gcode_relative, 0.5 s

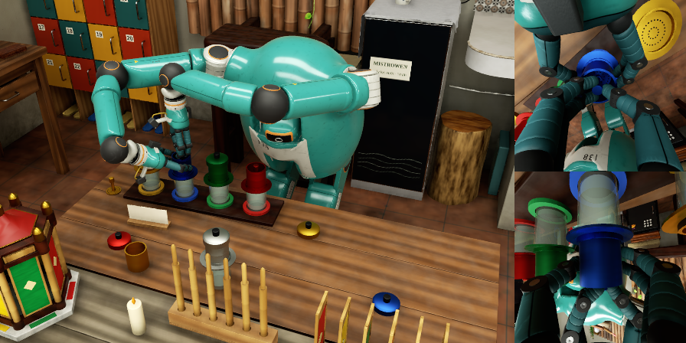R 366 -201 887, -79 29 -54, -34 -94 0, 47, tips 0 -33 145, 12 33 146, -12 31 146. L 361 -203 923, 1 -1 -100, -54 -84 0, 2, tips 0 10 144, 12 -10 145, -12 -9 145. Base. Camera 1443 648 1723, -74 -41 -54, -47 88 -2

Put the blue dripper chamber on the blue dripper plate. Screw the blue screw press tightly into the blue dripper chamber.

T1 G91 G1 X0.0 Y0.0 Z0.0 A0.0 B0.0 C0.0 S32.4
T2 G91 G1 X-0.8 Y3.0 Z-0.3 A0.6 B-0.4 C-56.4 S0.0
